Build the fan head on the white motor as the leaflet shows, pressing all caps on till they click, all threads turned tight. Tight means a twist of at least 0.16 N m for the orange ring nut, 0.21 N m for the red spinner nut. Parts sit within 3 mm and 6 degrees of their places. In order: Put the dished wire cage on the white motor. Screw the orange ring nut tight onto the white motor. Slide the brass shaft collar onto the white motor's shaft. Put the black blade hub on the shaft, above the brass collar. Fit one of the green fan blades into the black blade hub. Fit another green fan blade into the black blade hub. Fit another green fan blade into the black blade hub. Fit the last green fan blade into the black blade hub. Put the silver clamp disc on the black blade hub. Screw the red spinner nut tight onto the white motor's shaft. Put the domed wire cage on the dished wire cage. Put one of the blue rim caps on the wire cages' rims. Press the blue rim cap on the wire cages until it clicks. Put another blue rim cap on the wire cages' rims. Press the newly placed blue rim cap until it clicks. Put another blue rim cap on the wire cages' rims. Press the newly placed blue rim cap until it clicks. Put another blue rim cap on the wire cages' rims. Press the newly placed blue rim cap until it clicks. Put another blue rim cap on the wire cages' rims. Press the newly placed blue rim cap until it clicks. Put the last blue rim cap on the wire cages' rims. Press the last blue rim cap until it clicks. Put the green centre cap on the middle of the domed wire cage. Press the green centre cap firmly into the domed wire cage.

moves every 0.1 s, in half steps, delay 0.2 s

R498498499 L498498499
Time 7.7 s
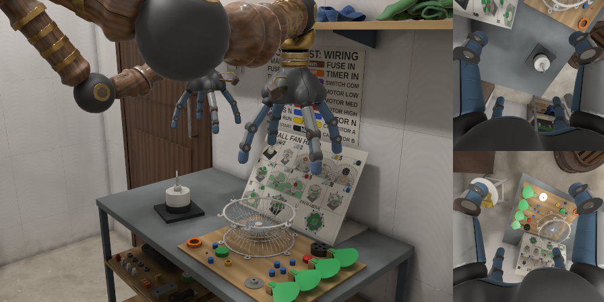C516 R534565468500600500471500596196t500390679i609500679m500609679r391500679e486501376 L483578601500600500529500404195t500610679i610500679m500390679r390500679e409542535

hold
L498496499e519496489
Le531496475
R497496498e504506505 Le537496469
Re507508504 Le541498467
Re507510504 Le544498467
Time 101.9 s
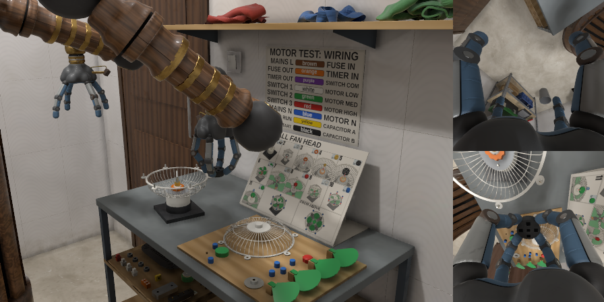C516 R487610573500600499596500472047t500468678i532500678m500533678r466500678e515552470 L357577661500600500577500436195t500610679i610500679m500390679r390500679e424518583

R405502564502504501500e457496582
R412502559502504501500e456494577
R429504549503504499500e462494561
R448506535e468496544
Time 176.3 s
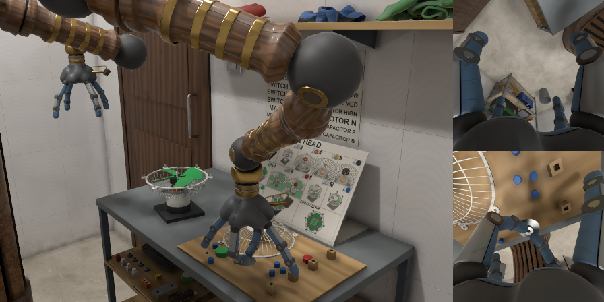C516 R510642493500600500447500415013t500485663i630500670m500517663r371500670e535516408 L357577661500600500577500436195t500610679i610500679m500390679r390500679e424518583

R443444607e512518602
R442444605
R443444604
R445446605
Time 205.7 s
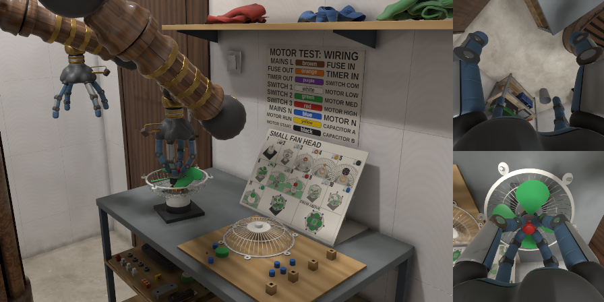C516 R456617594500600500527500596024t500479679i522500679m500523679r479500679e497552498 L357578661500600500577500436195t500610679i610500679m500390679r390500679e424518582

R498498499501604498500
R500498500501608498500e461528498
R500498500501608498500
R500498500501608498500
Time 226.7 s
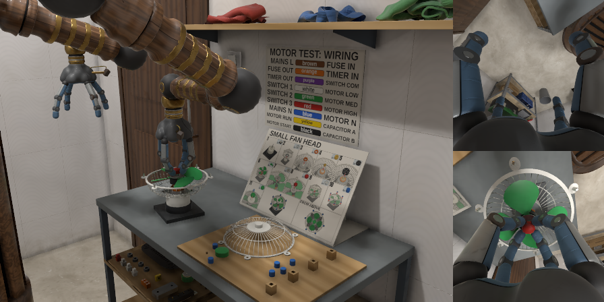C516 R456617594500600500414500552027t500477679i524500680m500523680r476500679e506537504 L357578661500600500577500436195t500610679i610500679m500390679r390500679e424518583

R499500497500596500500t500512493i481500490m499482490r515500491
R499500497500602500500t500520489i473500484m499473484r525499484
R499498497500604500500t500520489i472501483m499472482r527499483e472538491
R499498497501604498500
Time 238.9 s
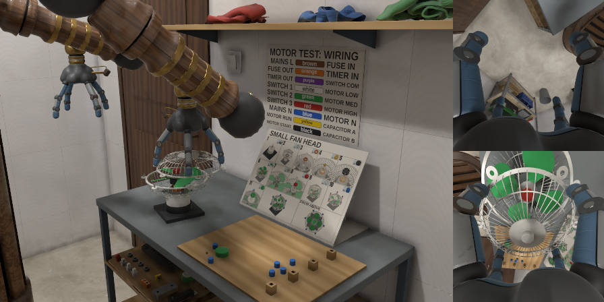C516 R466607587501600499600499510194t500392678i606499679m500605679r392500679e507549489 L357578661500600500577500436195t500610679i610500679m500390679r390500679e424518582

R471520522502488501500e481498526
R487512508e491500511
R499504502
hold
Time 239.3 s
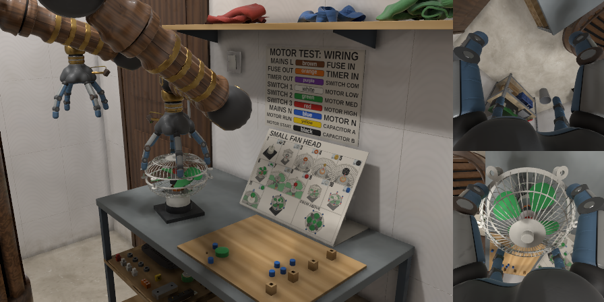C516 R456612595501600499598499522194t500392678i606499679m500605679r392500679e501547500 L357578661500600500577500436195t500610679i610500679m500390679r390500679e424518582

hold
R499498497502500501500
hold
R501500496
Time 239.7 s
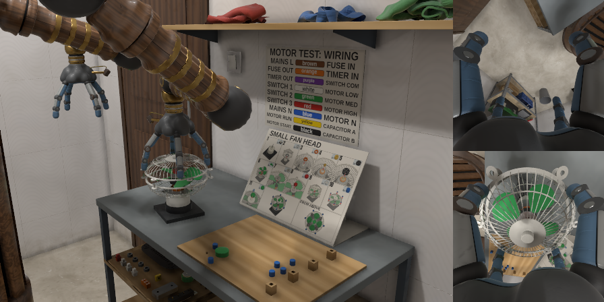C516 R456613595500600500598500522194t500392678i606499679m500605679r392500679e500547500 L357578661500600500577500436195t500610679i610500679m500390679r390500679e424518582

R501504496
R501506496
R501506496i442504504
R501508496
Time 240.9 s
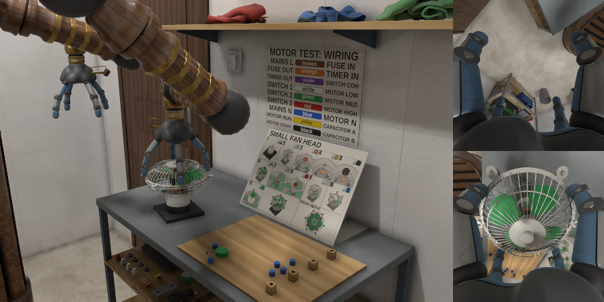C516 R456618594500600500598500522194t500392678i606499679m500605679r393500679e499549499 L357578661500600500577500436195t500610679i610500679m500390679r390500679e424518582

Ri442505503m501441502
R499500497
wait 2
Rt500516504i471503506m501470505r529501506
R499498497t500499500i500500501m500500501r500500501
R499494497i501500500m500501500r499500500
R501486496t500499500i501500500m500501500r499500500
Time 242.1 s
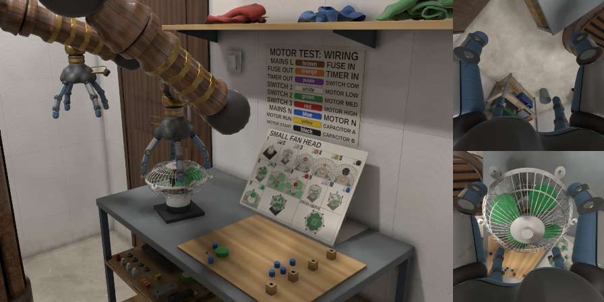C516 R456615595500600501598500522196t500389678i608499679m500608679r390500678e500549499 L357578661500600500577500436195t500610679i610500679m500390679r390500679e424518582

R499458497t500490493m500513492
R499474497
R499488497r497500498
Rt500501500
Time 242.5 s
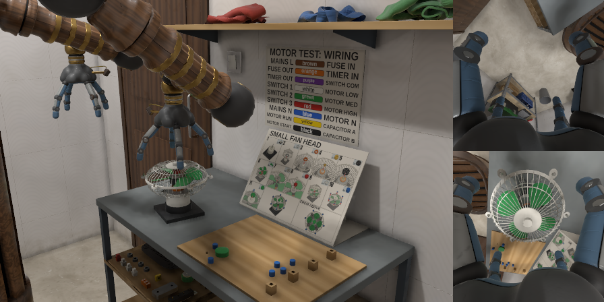C516 R456605595500600501598500522196t500378671i621500672m500620672r379500672e502545501 L357578661500600500577500436195t500610679i610500679m500390679r390500679e424518583

Rt500501500
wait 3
R501498496
hold
R502500497
hold
hold
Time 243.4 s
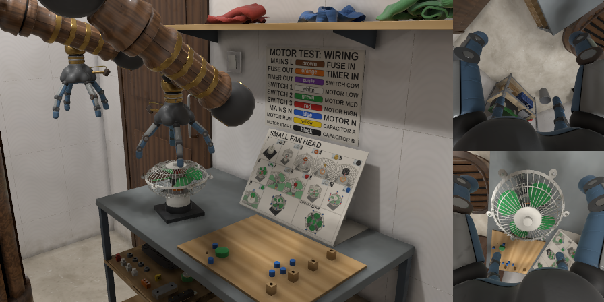C516 R456604594500600500598500522196t500377670i622500671m500623671r377500671e502545501 L357578661500600500577500436195t500610679i610500679m500390679r390500679e424518583

hold
R500494493t500505504i495500504m500495504r505500504
R501490488500502500500t500510507i490500507m500489507r511500507
R506486477500506500500t500511507i489500507m500488507r512500507
R511482466500512500500t500510505i487500505m500487505r513500505
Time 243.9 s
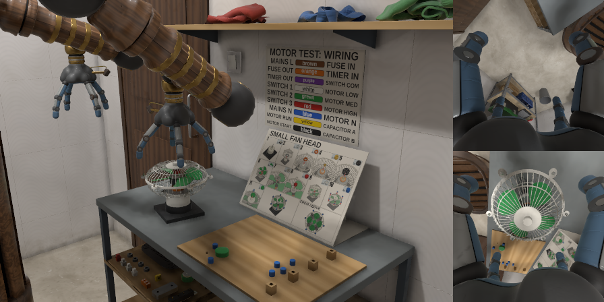C516 R456604594500600500598500522196t500378671i622500671m500622671r378500671e502545501 L357578661500600500577500436195t500610679i610500679m500390679r390500679e424518583

R516480451500516500500t500508503i487500503m500488503r512500503
R518484440500520500500t500506501i489500501m500490501r510500501e532500456
R521490432500522500500t500505500i489500500m500488500r511500500e548480453
R523496429500524500500t500505500i488500500m500488500r512500500e552474451
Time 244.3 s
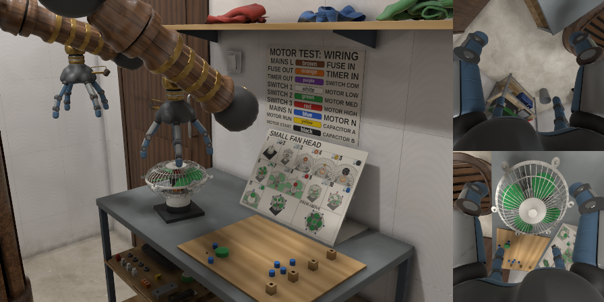C516 R459600588500600501599500514196t500391679i607500679m500607679r393500678e505547495 L357578661500600500577500436195t500610679i610500679m500390679r390500679e424518583

R523504426497526501500t500506500i488500500m500488500r512500500e538494443
R523510426497526501500t500510500i488500500m500488500r513500500e508530433
R522520428497524501500t500510500i488500500m500488500r513500500e493546428
R520532427497524501500t500509500i488500500m500488500r512500500e492544425
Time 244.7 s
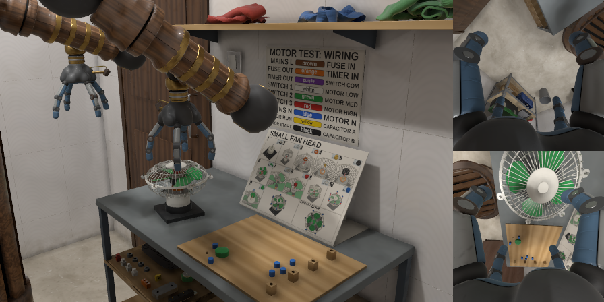C516 R464600573501600502600500495174t500399679i592500679m500592679r407500679e515545482 L357578661500600500577500436195t500610679i610500679m500390679r390500679e424518583

R522540428497524501500t500509500i488500500m500488500r513500500e493538423
R522544428497524501500t500509499i488500500m500488500r512500500e490536421
R522548428498524499500t500510499i488500500m500488500r512500500e487532419
R522550428498524499500t500510500i488500500m500488500r512500500e485528418
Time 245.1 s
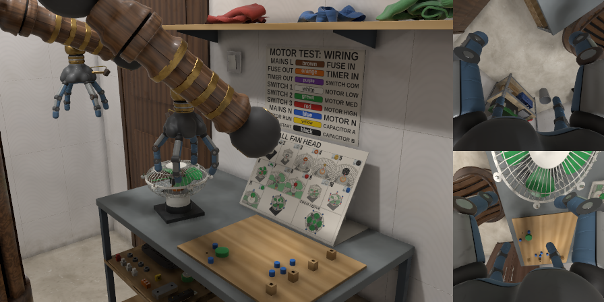C516 R469606558500600501597500477148t500411679i578500679m500578679r422500679e514555465 L357578661500600500577500436195t500610679i610500679m500390679r390500679e424518583

R519550428500526500500t500511500i488500500m500488500r512500500e482526418
R519548428500526500500t500511500i488500500m500488500r512500500e482522418
R522548428498524499500t500511500i488500500m500488500r512500500e481516420
R523548429497524501500t500512500i488500500m500488500r512500500e480510422
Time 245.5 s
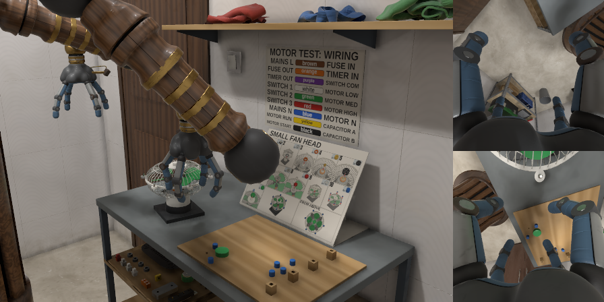C516 R474617542500600501591501459121t500424679i564500679m500564679r436500679e510562445 L357578661500600500577500436195t500610679i610500679m500390679r390500679e424518583

R521550430497524501500t500512500i488500500m500488500r512500500e479508423
R521550430500524500500t500512500i488500500m500488500r512500500e479504423
R519548428500524500500t500512500i488500500m500488500r512500500e478500425
R521546430498524499500t500512500i488500500m500488500r512500500e477498430
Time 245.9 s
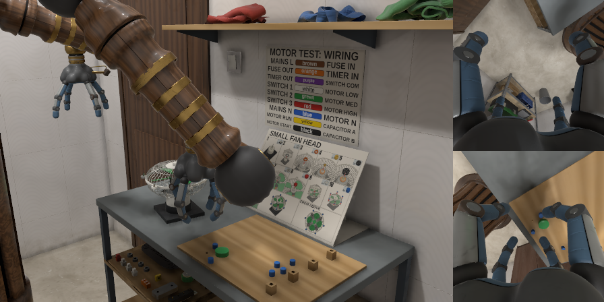C516 R479628527500600501582500442092t500438679i550500679m500550679r450500679e506565426 L357577661500600500577500436195t500610679i610500679m500390679r390500679e424518583

R521546432498524499500t500512500i488500500m500488500r512500500e478496435
R518542437499522502500t500512500i494500500m500494500r505500500e479494441
R514534450499518502500t500512500i494500500m500494500r505500500e482494455
R510526463500512500500t500512500m500497500
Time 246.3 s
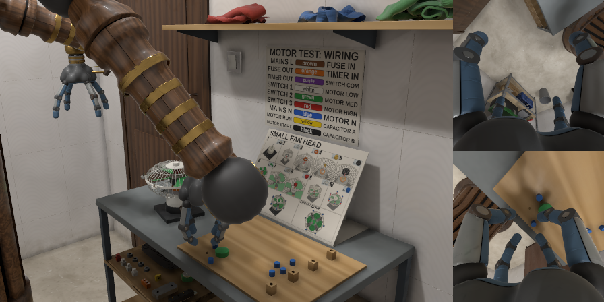C516 R484639512500600501570500428064t500453679i536500679m500536679r464500679e501564409 L357577661500600500577500436195t500610679i610500679m500390679r390500679e424518583

R504514476498508499500t500502499i492500498m500492498r508500498
R502506487t500511495i480500491m500480491r520500491
R501502496500502500500t500501500i499500500m500499500r501500500
Rt500508497i493500496m500493496r507500496
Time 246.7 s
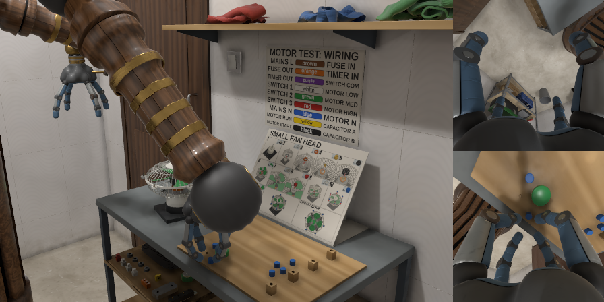C516 R487645503500600500562500421044t500467679i530500679m500530679r469500679e498563400 L357577661500600500577500436195t500610679i610500679m500390679r390500679e424518583

R498498499t500495503i511500505m500511505r489500505
Rt500499502i508500503m500508503
hold
hold
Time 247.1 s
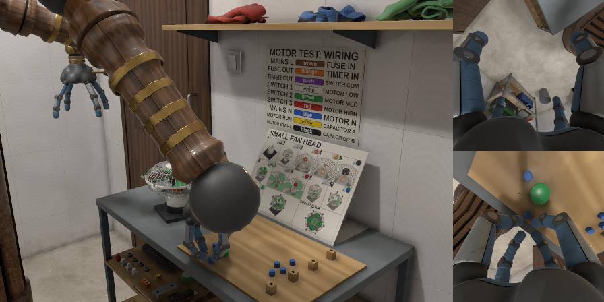C516 R487646503500600500561500421031t500472676i522500675m500522675r478500675e498563400 L357578661500600500577500436195t500610679i610500679m500390679r390500679e424518583

R497498501
hold
R497498501
hold
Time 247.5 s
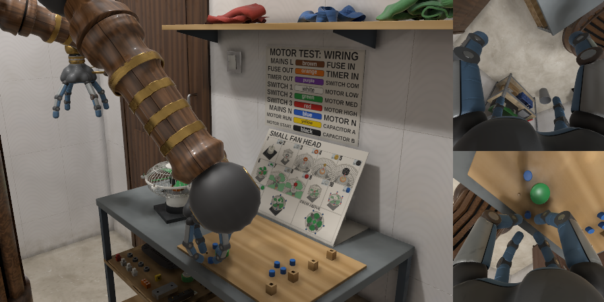C516 R487646503500600500561500421042t500469679i530500679m500530679r470500679e498563400 L357577661500600500577500436195t500610679i610500679m500390679r390500679e424518583

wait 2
R498502499
R497506501
R497514501
R497518501
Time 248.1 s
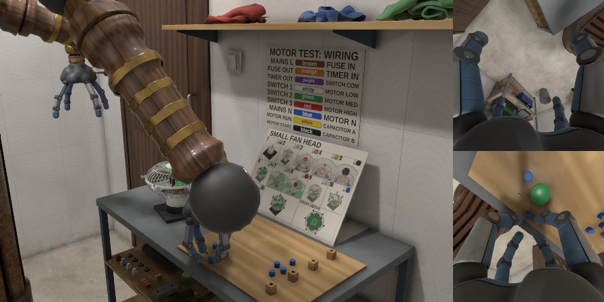C516 R487646503500600500561500421042t500469679i530500679m500530679r470500679e498563400 L357577661500600500577500436195t500610679i610500679m500390679r390500679e424518583

R498520499
R498518499
R498514499
R497508501
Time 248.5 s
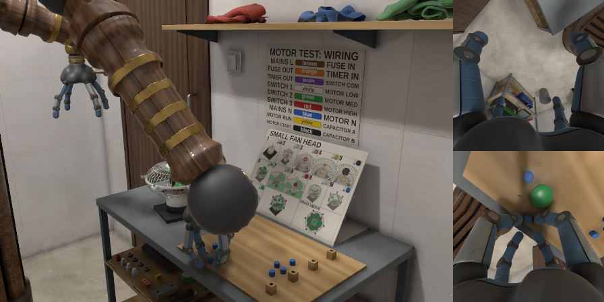C516 R487650503500600500561500421042t500469679i530500679m500530679r470500679e497564400 L357577661500600500577500436195t500610679i610500679m500390679r390500679e424518583

hold
hold
Rt500503500i497500500m500497500r503500500
Rt500509500i491500500m500491500r509500500
Rt500512500i488500500m500487500r512500500
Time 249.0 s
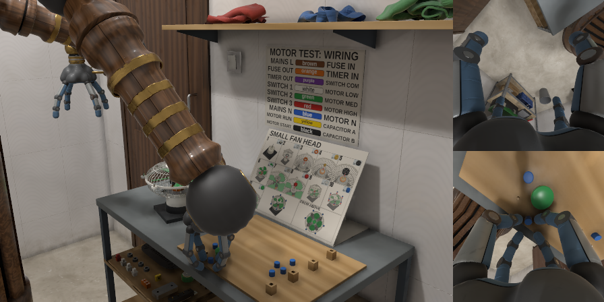C516 R487652503500600500561500421042t500469679i530500679m500531679r470500679e496564401 L357577661500600500577500436195t500610679i610500679m500390679r390500679e424518583

Rt500502499i497500498m501496498r503500498
R496502499t500504498i493500496m501491496r507500496
Rt500503497i493498496m500493496r506500496
Ri494498498
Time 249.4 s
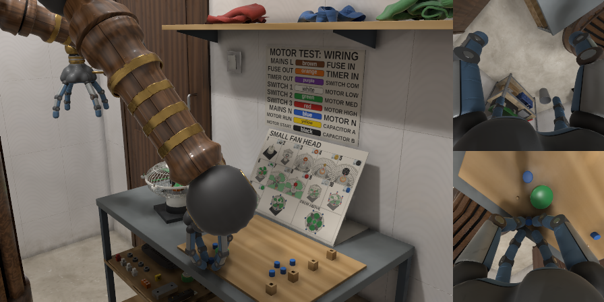C516 R487652503500600500561500421026t500478679i523501680m500523680r479500679e497564401 L357577661500600500577500436195t500610679i610500679m500390679r390500679e424518583

Rt500504498m500497499r503500499
hold
Ri496496498
hold
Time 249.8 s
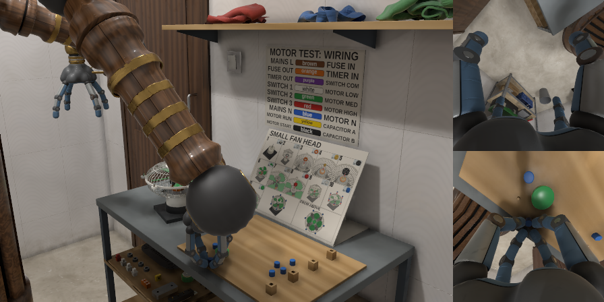C516 R487652503500600500561500421019t500478678i521502678m500517676r484500675e496564401 L357578661500600500577500436195t500610679i610500679m500390679r390500679e424518583

hold
R498494499
R498488499
R498472503500498500500
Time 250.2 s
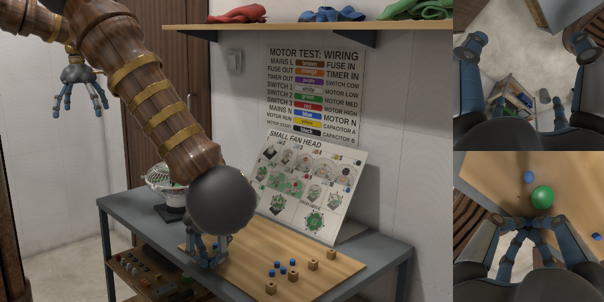C516 R487652503500600500561500421019t500478678i521502678m500517676r484500675e496564401 L357577661500600500577500436195t500610679i610500679m500390679r390500679e424518583

R497456508
R492436523500494500500e521496526
R488418543498488499500
R483410565498480499500
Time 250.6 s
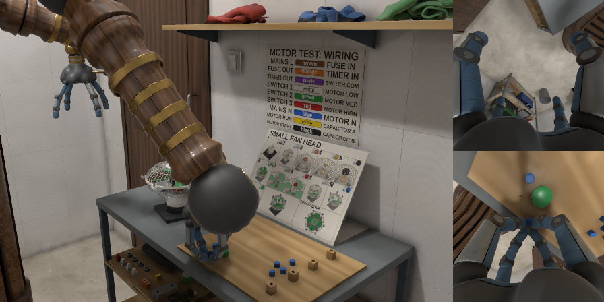C516 R487646504500600501562501421019t500478678i521502678m500517676r484500675e497564401 L357577661500600500577500436195t500610679i610500679m500390679r390500679e424518583

R477410585500476500500
R475418592500474500500e531506612
R474430589500474500500t500504498i496495498e518510613
R476440587500474500500e511510610
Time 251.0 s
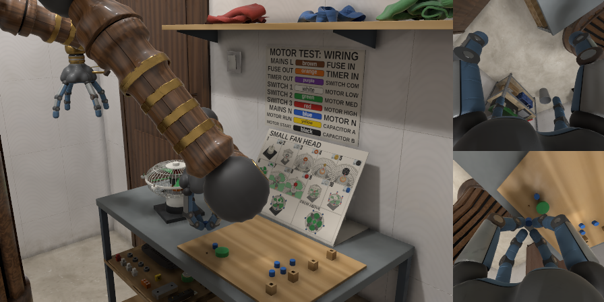C516 R483628518500600500572500430019t500478678i521502678m500517676r484500675e503565415 L357577661500600500577500436195t500610679i610500679m500390679r390500679e424518582

R474454589500474500500e515498611
R474464593501474498500e521484613
R473478598503474499500e519476611
R474490600503472499500e513472610
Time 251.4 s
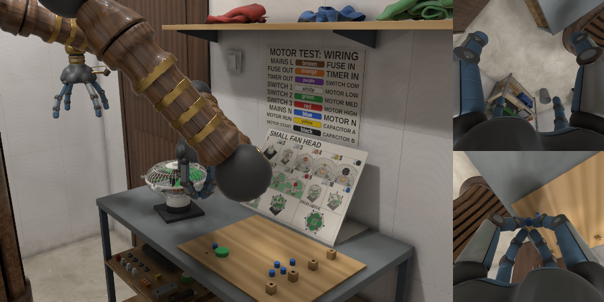C516 R478614537499600499584500446019t500478678i521501678m500517676r484500675e507565439 L357578661500600500577500436195t500610679i610500679m500390679r390500679e424518582

R479498589503474499500e509474595
R482502570503478499500e504478573
R487502544503486499500e501486546
R493502522504494501500e500492522
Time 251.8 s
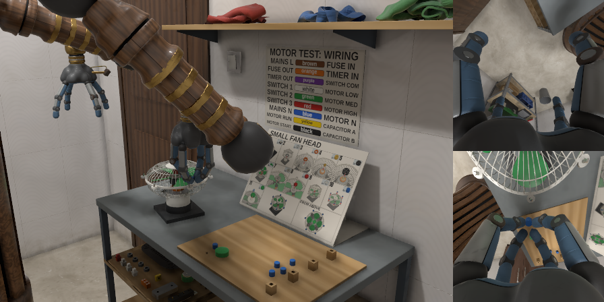C516 R472612558500600499593500464019t500478678i521501678m500517676r484500675e509560463 L357578661500600500577500436195t500610679i610500679m500390679r390500679e424518582

R498500506e500496507
R500498500502498501500e501498503
hold
hold
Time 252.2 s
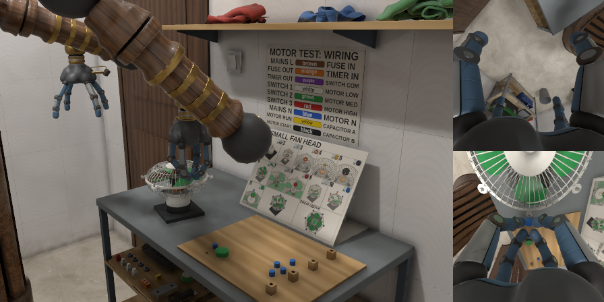C516 R470612565500600500595500470019t500479678i521501678m500517676r484500675e509558469 L357578661500600500577500436195t500610679i610500679m500390679r390500679e424518583

hold
R499502497
R501504498
R500504500
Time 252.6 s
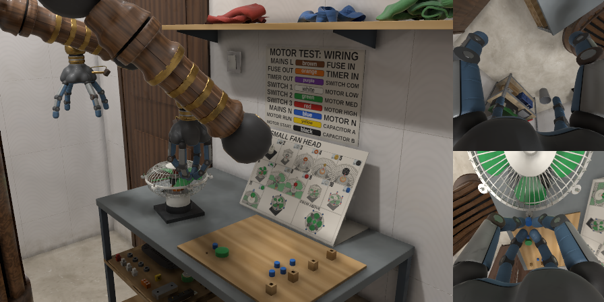C516 R471612565499600500596501471019t500479678i521501678m500517676r484500675e509558469 L357578661500600500577500436195t500610679i610500679m500390679r390500679e424518583

R500506500
R500508500
R500508500
R500508500
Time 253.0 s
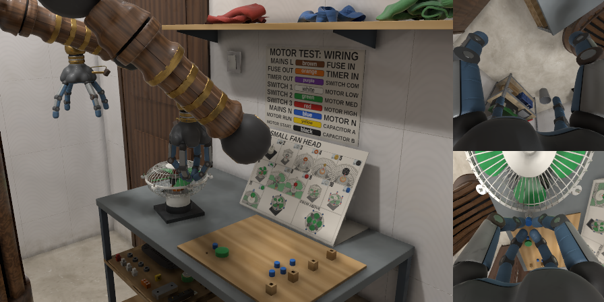C516 R471614565499600500596501471019t500479678i521501678m500517676r484500675e509558469 L357578661500600500577500436195t500610679i610500679m500390679r390500679e424518583

R499508497501500498500
R499506497
R498504499
R498504499
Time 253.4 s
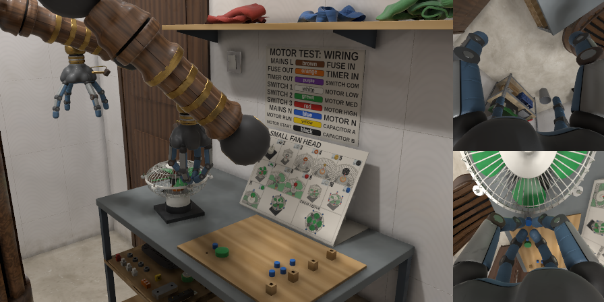C516 R471616566500600500596500471019t500479677i521501678m500517676r484500675e508559469 L357578661500600500577500436195t500610679i610500679m500390679r390500679e424518583

R499504497
R499502497
R499504497
R499506497
